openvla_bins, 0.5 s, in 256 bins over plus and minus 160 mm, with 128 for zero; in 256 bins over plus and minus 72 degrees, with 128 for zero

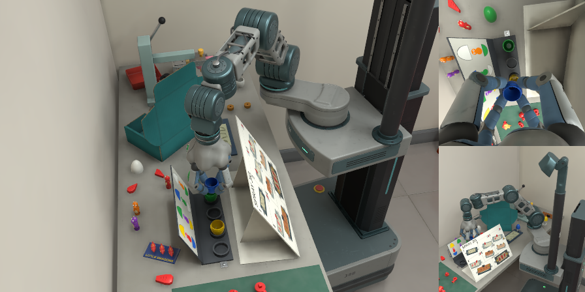R -21 97 1177, 4 74 67, 70 46 -54, 32, tips 0 -26 156, 27 0 157, 0 25 157, -25 0 157. Base. Camera 1026, -4 -74 -67

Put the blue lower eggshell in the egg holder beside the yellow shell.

143 200 102 128 118 119 28 128 128 128 128 128 128 128 128 128 128 128 128 128 128 128
